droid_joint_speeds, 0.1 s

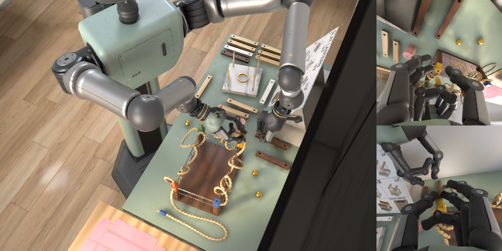R joints 108 -11 -119 123 -58 -63 -76, 446 166 185, 71 52 -48, 52 -84 -14, 3, tips 0 -12 145, 23 24 146, 0 9 146, -23 -21 97. L joints 116 47 -123 105 -66 29 -69, 486 232 177, -17 -24 -96, 80 -59 1, 23, tips 0 21 144, 23 -25 146, 0 -20 147, -23 22 97. Torso joints 720. Base. Camera 990 -337 1442, -46 25 -85, 56 83 -6

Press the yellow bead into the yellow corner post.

[-0.04, 0.05, 0.02, -0.01, 0.04, -0.01, -0.27, 1.00, 0.000, 0.000, 0.000, 0.000, 0.000, 0.000, 0.000, 0.000, 0.000, 0.000, 0.000, 0.000, 0.00, 0.00, 0.00, 0.00, 0.00, 0.00, 0.00, 0.82, 0.000, 0.000, 0.000, 0.000, 0.000, 0.000, 0.000, 0.000, 0.000, 0.000, 0.000, 0.000, 0.001, 0.000, 0.000, 0.00]
